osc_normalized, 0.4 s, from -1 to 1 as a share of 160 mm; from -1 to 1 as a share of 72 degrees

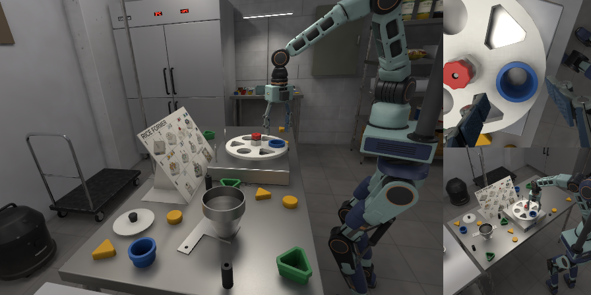R 402 284 188, 0 0 -100, -60 -80 0, 81. Base. Camera 39 1171 502, 55 -74 -38, -81 -58 -6

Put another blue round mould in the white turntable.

[-0.001, 0.001, 0.112, 0.000, 0.000, 0.000, -0.18, 0.000, 0.000, 0.000]
